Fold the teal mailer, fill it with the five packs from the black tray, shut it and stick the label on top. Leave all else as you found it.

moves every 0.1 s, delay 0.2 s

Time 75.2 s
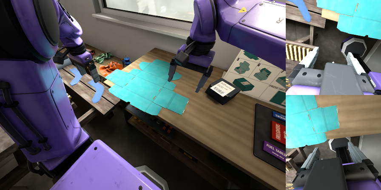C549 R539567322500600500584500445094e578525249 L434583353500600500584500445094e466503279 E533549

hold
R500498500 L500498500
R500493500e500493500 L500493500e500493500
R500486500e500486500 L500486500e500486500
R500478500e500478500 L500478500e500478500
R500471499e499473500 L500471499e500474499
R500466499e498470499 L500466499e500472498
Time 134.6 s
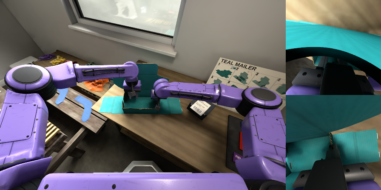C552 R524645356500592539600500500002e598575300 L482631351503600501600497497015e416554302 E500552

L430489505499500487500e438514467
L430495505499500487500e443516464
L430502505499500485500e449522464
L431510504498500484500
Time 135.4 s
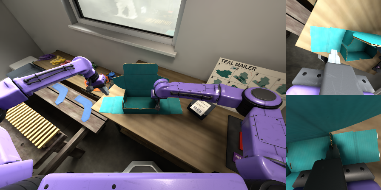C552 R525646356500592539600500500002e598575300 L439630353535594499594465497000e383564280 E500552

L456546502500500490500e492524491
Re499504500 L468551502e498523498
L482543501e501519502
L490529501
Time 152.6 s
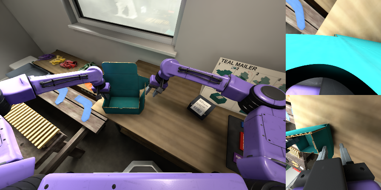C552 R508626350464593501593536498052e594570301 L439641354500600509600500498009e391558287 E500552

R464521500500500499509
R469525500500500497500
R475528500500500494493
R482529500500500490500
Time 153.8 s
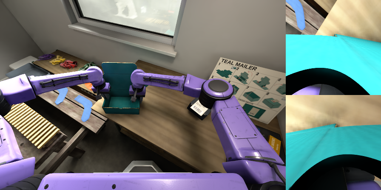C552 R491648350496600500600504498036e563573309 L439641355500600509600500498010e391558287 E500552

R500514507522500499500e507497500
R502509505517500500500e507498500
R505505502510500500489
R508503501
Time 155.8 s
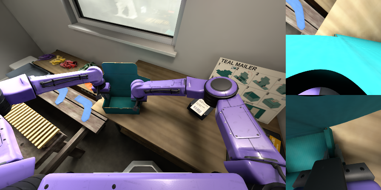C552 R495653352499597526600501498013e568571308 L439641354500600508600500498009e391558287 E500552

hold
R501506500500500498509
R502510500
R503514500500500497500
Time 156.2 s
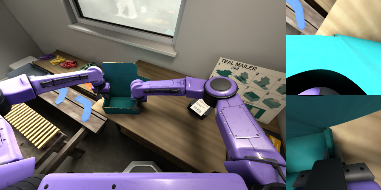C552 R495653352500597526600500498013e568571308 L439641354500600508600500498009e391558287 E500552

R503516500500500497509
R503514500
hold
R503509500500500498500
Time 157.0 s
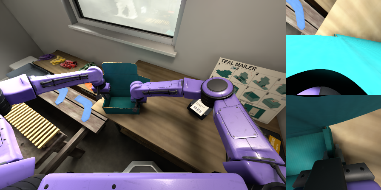C552 R495656352503597525600498498015e566572309 L439641355500600509600500499009e391558288 E500552

R504509501501500497514
R505511501501500495513
R506513501501501494500
R507515501501501494500
hold
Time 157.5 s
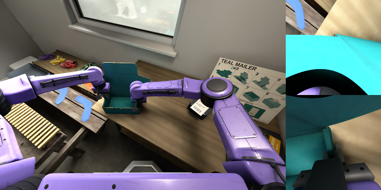C552 R495656352504597525600496499016e565572309 L439641355500600509600500499009e391558288 E500552

hold
hold
hold
hold
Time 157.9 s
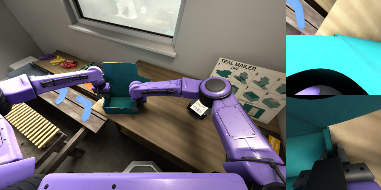C552 R496656353507597524600493499029e564572309 L439641355500600509600500499009e391558288 E500552

hold
R503510501e498505500
R503506501502500498506e500504500
R501502501502500501500
R497498501502500504504
R495494501502500506500
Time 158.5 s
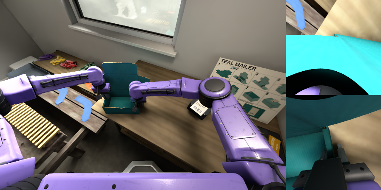C552 R497656352508597524600492498034e564572309 L439641355500600509600500499009e391558288 E500552

R495489501501500506500
R497481501498500505500
R498474501493500504492
R499469502489500502500e500492500
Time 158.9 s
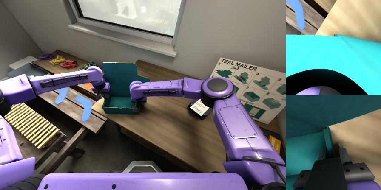C552 R495655352503597525600497498037e566571308 L439641354500600508600500498009e391558287 E500552

R500467502486500501500e498495500
R500473502488500500500e496496500
R500482500492500500500
R500492500496500500500
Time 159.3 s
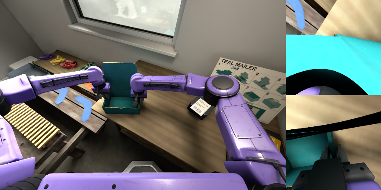C552 R495644353500599514600500498029e567568308 L439641354500600508600500498009e391558287 E500552

hold
hold
hold
R500500500500500500480
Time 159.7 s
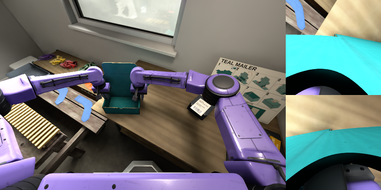C552 R495641353500600509600500498029e567568308 L439641354500600508600500498009e391558287 E500552

hold
hold
hold
R500499499 L500499500
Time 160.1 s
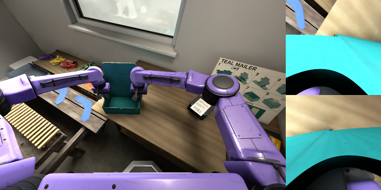C552 R495641353500600509600500498009e567568308 L439641354500600508600500498009e391558287 E500552

R500494499 L500494500
R500490499 L500489500
R500490500 L501489500
hold
R500497500
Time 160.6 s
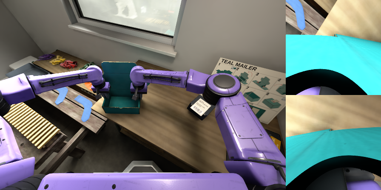C552 R495639353500600509600500498009e567566308 L439639354500600508600500498009e391557287 E500552

R500499500 L500499500
hold
hold
B500500495
B500500482
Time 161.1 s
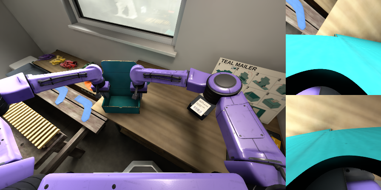C552 R495638353500600509600500498009e567566308 L439638354500600508600500498009e391557287 E500552

R501500500 L501500500 B500500464
L503500500 B500500446
R504500500 L504499501 B500500435
R503500500 B501500432
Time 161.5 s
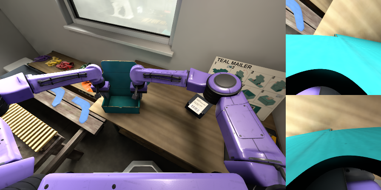C552 R495638353500600509600500498009e567566308 L440639354501600508600500498009e392557287 E500552

B501500438
B501500450
B500500467
L498500499
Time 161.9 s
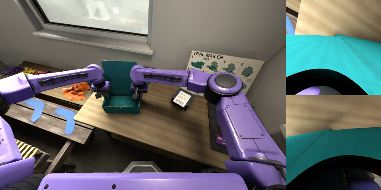C552 R495638353500600509600500498009e568566307 L440638354500600508600500498009e392557289 E500552

R497500499
L497500499
R498500500
hold
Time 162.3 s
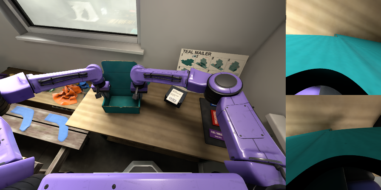C552 R495638353500600509600500498009e567566308 L440638355500600508600500498009e391557287 E500552

hold
L501499499
hold
hold
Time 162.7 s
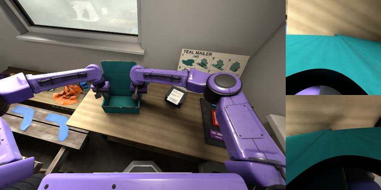C552 R495638353500600509600500498009e567566308 L439638354500600508600500498009e391557287 E500552

hold
R513500499 L513499498
R526500498500499500500 L526499497
R538500497e536497495 L538499495500499500500
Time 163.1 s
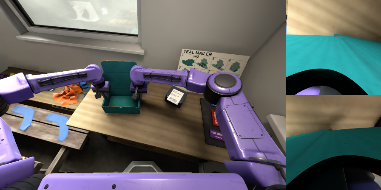C552 R495638353500600509600500498009e567566308 L439639354500600508600500499009e391556287 E500552

R542500497e539498493 L542499495
R543500497e538500492 L543500495
R541500497 L541500495500499499500
R541500497500499499500 L541500495e524498515
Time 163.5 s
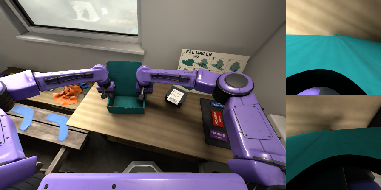C552 R506638352499600509600501499009e579565306 L450638353500600508600500500009e397554292 E500552

R541500497 L541499495e524498514
R542500497 L542499495500499500500e526498514
R540501497499499500500 L540500495e526498513
R529506498 L529506496e520501510
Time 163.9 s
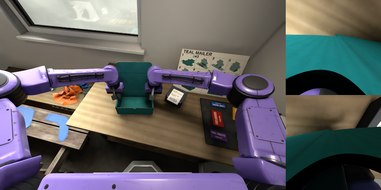C552 R519638351500600509600500500009e590564302 L464638352500600508600500500009e406553296 E500552

R516511499 L516511498e511506507
R505511499 L505511499e504507504
R500507500500500499524 L500507500501500499524e500503501
hold
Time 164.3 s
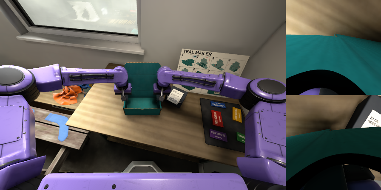C552 R528640351499600509600501501009e595566300 L472640351499600508600500501009e410554300 E500552

hold
L500500500500500500500
R500498500 L500498500
R500487499 L500487499
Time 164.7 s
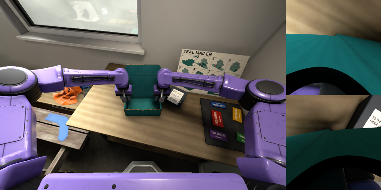C552 R528642351500600509600500501033e596566300 L473642351500600509600500501033e411554299 E500552

R499474498 L500474498
R500464497500501500503e503483496 L501464497500501500503e496483493
R500463497e503484496 L501463496e495484492
R500472498 L501472497e496489494
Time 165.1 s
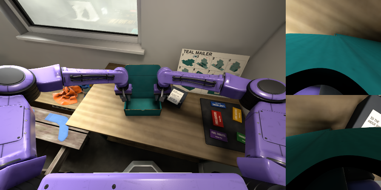C552 R528637350500600509600500501033e596563299 L473637350500600508600500501033e410551298 E500552

R499482500 L500482499
hold
hold
R500499500
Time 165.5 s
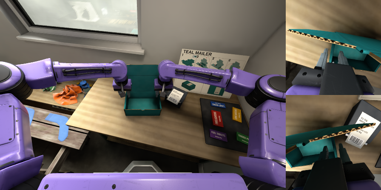C552 R528628350500600509600500500036e597560299 L473628350500600508600500500036e409548297 E500552

hold
hold
R517499487501501500500 L496494499499508501500
R534499474501503500503 L492489499499516501500
R551498465502505500500e550498464 L488483498498522501500
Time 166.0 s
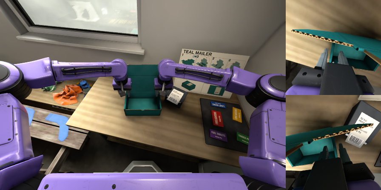C552 R528628349500600509600500500036e597559298 L473628350500600508600500499036e409548296 E500552

R558498464501505500518e554504457 L487482497498525501500
R563499469501506500500e551507453 L486481497498525501500
R564500475501506500514e547510450 L486482498498526501500
R566500480501506500500e543512447 L485483498497526501500
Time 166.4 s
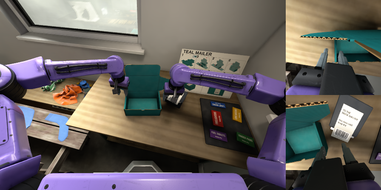C552 R545627339500599511600500495054e613560286 L469622349501600506597501474036e405548294 E500552

R567500482501506499514e539515445 L486482498497526501500
R568500483501505499500 L486483499497526501500
R568501483501505499500 L487483500498526501500
R568502483501505499500 L486484501498525501500e493504497
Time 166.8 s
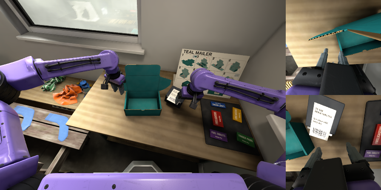C552 R566627333501599513599501489082e627564269 L464617348501600503585500447036e401548292 E500552

R568503483501506499500 L487484502498525501500e494505498
R568504483501506499500 L487485504499525500500
R568506484501506499503 L488485506500526498500
R568511484501506499500 L488485508501525497500
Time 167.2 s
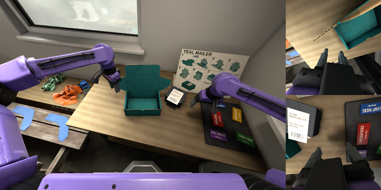C552 R588628328502599515599501483082e634570250 L460612349501600500567500426036e399550291 E500552

R565517484501506499500 L489486509501525496497
R559529485501506499500 L489487510501525496500
R551536487502506499500 L490488512501525496500
R535531491 L490488513502526496500e496509500
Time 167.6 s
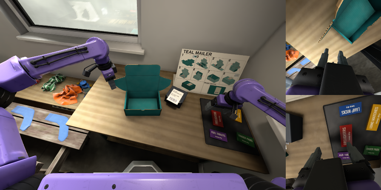C552 R609633323503599516597501477085e635576236 L456607351505600501544498410033e397551290 E500552

L491488513502525496500e497510501
L491488512502524495500
R501501500 L491489511501522496500
L493492509501517497500
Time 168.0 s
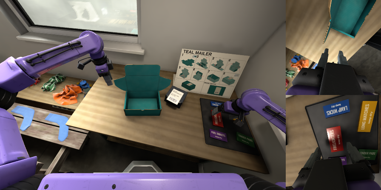C552 R617640321504598517596501473085e635578230 L453603355509600500517499401033e395554290 E500552

L496495506
L499498503500505499500
hold
hold
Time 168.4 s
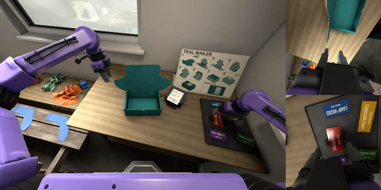C552 R618640321505598517596500473085e635578230 L451601358512599499502499400033e396555290 E500552

L499500500
hold
hold
R504522503
R508541506
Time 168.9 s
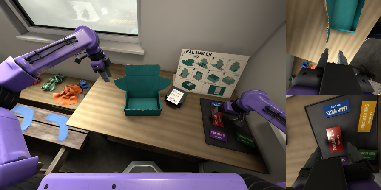C552 R617640321505598517596500473085e635578230 L451601358512599499501499400033e396555291 E500552

R509549507
R507539506
R503523503
R501510501
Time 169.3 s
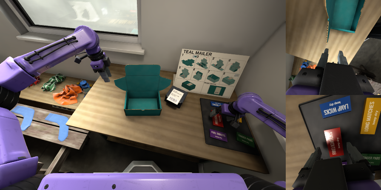C552 R619651323504599517596500473085e635577234 L451601358512599499501499400033e396555291 E500552

hold
hold
hold
R500500500500500500466
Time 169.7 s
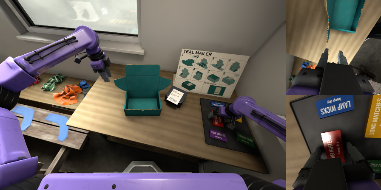C552 R620655323505598517596500473085e635577235 L451601358512599499501499400033e396555291 E500552

hold
hold
hold
R500499500
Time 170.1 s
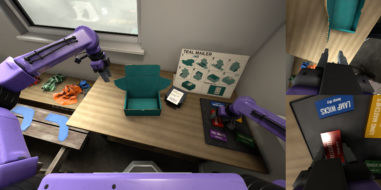C552 R620655323505598517596500473057e635577235 L451601358512599499501499400033e396555291 E500552

R500496499500500500493
R499489498500500500504
R497471495
R494453493
R484441495500499500500
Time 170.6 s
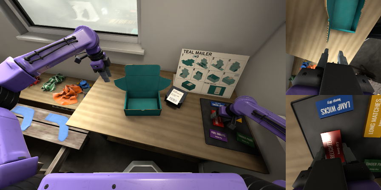C552 R620653322504598517596500473057e635578234 L451601358512599499501499400033e396555290 E500552

R471440500499497500500
R456450507499496500500
R443462512499495500500
R435476515499495500500
